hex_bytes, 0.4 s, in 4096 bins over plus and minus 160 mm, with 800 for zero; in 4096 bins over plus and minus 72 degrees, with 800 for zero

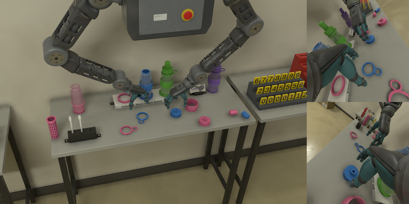R 144 1147 1428, -1 100 1, -99 -1 -15, 80, tips 14 -1 124, 24 94 126, 6 94 125, -10 40 66. L -62 1123 1406, 0 100 0, -80 0 -60, 86, tips 15 4 124, 24 -97 126, 6 -97 125, -10 -40 66. Base. Camera 1213, 1 62 79, 100 -1 0

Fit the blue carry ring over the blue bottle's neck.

8008008008008008002A68008008008008008008008008008008008008597908EB7FC7FF9B81B6800800800800800800800800800800800800800800800
